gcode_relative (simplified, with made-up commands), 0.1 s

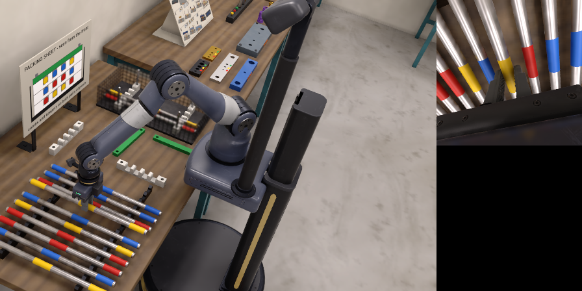R 391 427 866, -1 0 -100, 0 -100 0, 19. Base. Camera -166 1386 2137, 14 -76 -64, -91 -35 21

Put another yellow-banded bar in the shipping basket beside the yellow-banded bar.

G91 G1 X-0.5 Y0.0 Z11.8 A0.0 B0.0 C0.0 S0.0
